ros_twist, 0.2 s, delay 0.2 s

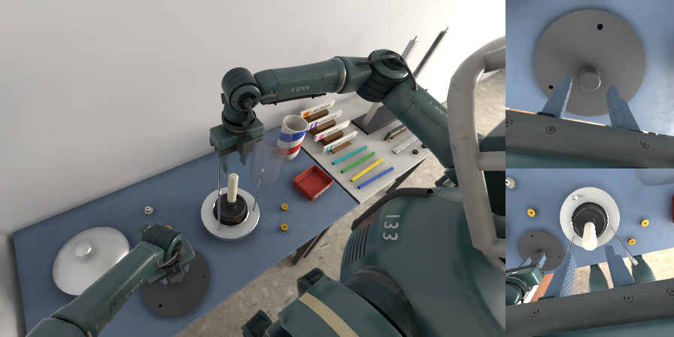R 446 85 296, 0 0 -100, -1 -100 0, 42. L 359 310 65, 1 1 -100, 0 -100 -1, 48. Base. Camera 122 315 766, 47 -43 -77, -56 -82 11

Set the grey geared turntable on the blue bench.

right_twist: {linear: {x: 0.005, y: 0.002, z: -0.122}, angular: {x: 0.00, y: 0.00, z: 0.00}}
right_gripper: {position: 0.042}
left_twist: {linear: {x: 0.000, y: 0.000, z: 0.000}, angular: {x: 0.00, y: 0.00, z: 0.00}}
left_gripper: {position: 0.048}
cmd_vel: {linear: {x: 0.000, y: 0.000}, angular: {z: 0.00}}
